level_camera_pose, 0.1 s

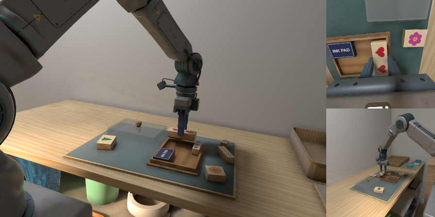R 85 265 722, 1 100 0, 31 0 95, 34. Base. Camera 341, 2 26 97, 100 -7 0
R521566431501600500531500595034 B500500500

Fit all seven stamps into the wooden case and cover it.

R521567431500600500531500595000
